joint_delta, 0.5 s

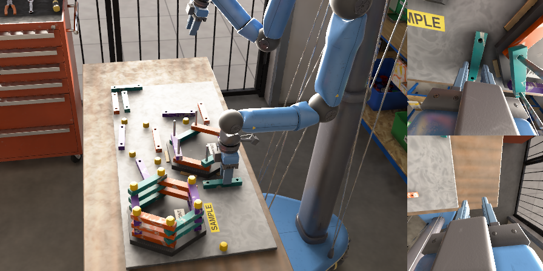R joints 35 3 127 0 -114 -45, 397 -438 1114, 24 -16 -96, 15 -97 20, 32. L joints 9 -5 103 0 -99 -10, 401 263 931, 0 0 -100, -2 -100 0, 32. Torso joints 845. Base. Camera 743 1385 2020, -18 -76 -62, -98 19 4

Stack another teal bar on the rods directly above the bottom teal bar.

L500500456500544500500 B500500500
